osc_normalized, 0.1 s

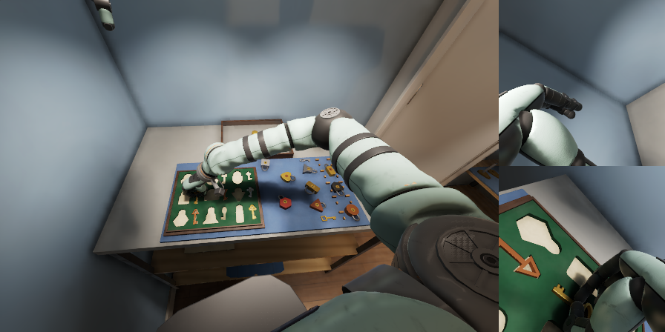R 476 -2 21, 0 0 -100, 35 94 0, 0, tips 15 31 91, 16 44 93, 6 38 54. L 479 27 515, 13 15 -98, -98 -10 -15, 81, tips 13 10 103, 18 -89 104, 3 -90 105. Base. Head -22 45. Camera 110 -31 564, 60 -27 -76, -38 -93 3

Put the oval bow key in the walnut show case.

[0.000, 0.000, 0.000, 0.000, 0.000, 0.000, 1.00, 0.000, 0.000, 0.000, 0.003, -0.002, -0.006, 0.000, 0.000, 0.000, 0.000, 0.000, 0.000, 0.000, 0.000, 0.000, -1.00, 0.000, 0.000, 0.000, 0.000, 0.000, 0.000, 0.000, 0.000, 0.000, 0.000, 0.000, 0.000, 0.000, 0.000]
